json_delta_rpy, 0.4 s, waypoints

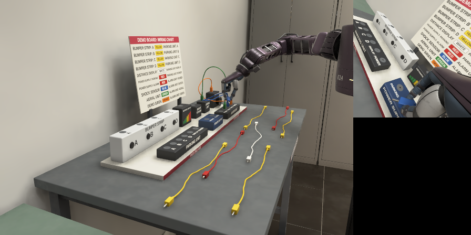R 439 -302 148, 8 7 -99, 100 -4 8, 3, tips 13 27 104, 14 48 106, 5 37 54, -8 34 48, -18 34 44. Base. Camera 737 931 396, -6 -96 -26, -100 6 -1

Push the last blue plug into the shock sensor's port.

{"arm": {"position": {"x": 38.8, "y": -108.1, "z": 35.7}, "rotation": {"roll": -28.3, "pitch": 0.8, "yaw": 6.5}, "grip": 0.00, "thumb": {"thumb_x": 0.6, "thumb_y": 11.7, "thumb_z": -3.2}, "index": {"index_x": 1.9, "index_y": -12.9, "index_z": -5.0}, "middle": {"middle_x": -0.1, "middle_y": 0.0, "middle_z": -0.2}, "ring": {"ring_x": -0.1, "ring_y": 0.1, "ring_z": -0.2}, "little": {"little_x": 0.5, "little_y": -0.5, "little_z": 0.3}}, "base": {"forward": -0.2, "left": -0.1, "turn_left": 0.0}}
